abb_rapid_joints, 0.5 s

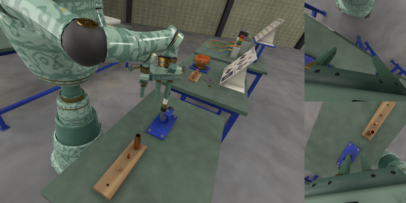R joints 78 31 -84 89 109 -117 -18, 503 -186 1049, 5 -17 -98, -91 -42 3, 29. L joints 19 -3 -26 92 57 -138 80, 403 84 895, 0 0 -100, 0 100 0, 110. Torso joints 453. Base. Camera 474 -693 1376, -1 81 -58, 98 11 14
T_ROB_R: MoveAbsJ [78.4,30.8,-83.7,88.5,109.3,-117.4,-18.3], vmax, fine, tool0;
T_ROB_R: g_MoveTo 28.5;
T_ROB_L: MoveAbsJ [19.1,-3.2,-26.0,91.7,56.9,-137.7,79.6], vmax, fine, tool0;
T_ROB_L: g_MoveTo 110.0;
Set_torso [453.5];
Set_base [0.0,0.0,0.0];

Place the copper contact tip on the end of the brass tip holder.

T_ROB_R: MoveAbsJ [67.2,52.4,-75.1,103.0,105.7,-110.4,-58.7], vmax, fine, tool0;
